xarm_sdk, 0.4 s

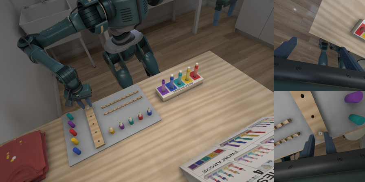R 276 -479 58, 0 0 -100, -42 -91 0, 24. L 463 278 244, 0 0 -100, 0 -100 0, 110. Base. Camera 829 -492 640, -57 32 -75, 62 77 -14
right.set_servo_cartesian([275.8, -479.0, 57.5, -179.9, -0.2, -24.5])
right.set_gripper_position(189)
left.set_servo_cartesian([462.6, 278.0, 243.9, 180.0, 0.0, 0.0])
left.set_gripper_position(850)
base.move(0.0, 0.0, 0.0)

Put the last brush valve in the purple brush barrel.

right.set_servo_cartesian([274.2, -482.2, 52.1, -180.2, -0.1, -24.8])
left.set_servo_cartesian([462.4, 278.2, 244.0, 180.0, 0.0, 0.0])
base.move(-0.2, 0.1, 0.0)
